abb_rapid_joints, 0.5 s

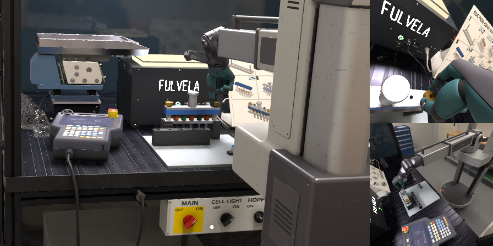R joints -3 86 225 -24 -57 41, 855 -5 128, 0 -1 -100, 86 -50 0, 1, tips 19 34 121, 17 64 122, 7 35 80, -8 31 74, -18 32 64. Torso joints 673. Base. Camera -930 640 509, 93 -29 -23, -28 -96 6
MoveAbsJ [-3.2,86.4,225.3,-23.7,-56.8,41.2], vmax, fine, tool0;
g_MoveTo 1.2;
Set_thumb [18.9,33.6,121.5];
Set_index [17.1,64.2,122.5];
Set_middle [6.7,35.4,80.5];
Set_ring [-8.0,30.7,74.0];
Set_little [-17.5,31.6,64.3];
Set_torso [672.7];
Set_base [0.0,0.0,0.0];

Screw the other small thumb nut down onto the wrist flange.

MoveAbsJ [-3.1,86.4,224.8,-23.8,-56.9,41.1], vmax, fine, tool0;
g_MoveTo 10.2;
Set_thumb [9.0,28.5,121.5];
Set_index [23.0,68.5,122.5];
Set_middle [6.7,35.3,80.5];
Set_ring [-8.0,30.8,74.0];
Set_little [-17.5,31.6,64.4];
Set_base [0.0,-0.1,0.0];
